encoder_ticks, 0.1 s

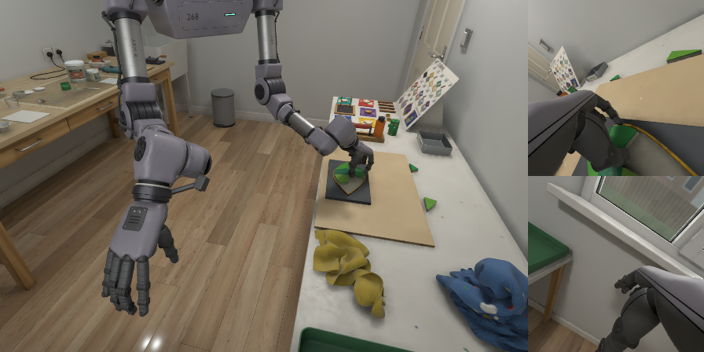R joints 18 10 83 -21 -70 55, 575 -423 173, 14 -1 -99, 61 -79 10, 96, tips 15 -12 123, 26 105 124, 5 106 125, -16 106 122, -40 102 103. L joints 7 -5 72 -47 -80 92, 440 348 40, -4 8 -100, -12 -99 -7, 25, tips 15 -20 124, 23 -75 125, 5 -45 64, -12 -42 57, -28 -40 52. Torso joints 649. Base. Camera 960 -496 620, -66 52 -55, 61 79 2
2247,2160,2990,1811,1254,2676,96,15,-12,123,26,105,124,5,106,125,-16,106,122,-40,102,103,2129,1995,2865,1518,1136,3089,25,15,-20,124,23,-75,125,5,-45,64,-12,-42,57,-28,-40,52,649,0,0,2048

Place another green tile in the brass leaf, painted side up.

2247,2160,2991,1812,1254,2676,96,15,-12,123,26,105,124,5,106,125,-16,106,122,-40,102,103,2129,1995,2865,1518,1136,3089,27,15,-17,124,23,-75,125,5,-44,69,-12,-41,62,-28,-39,56,649,0,0,2048
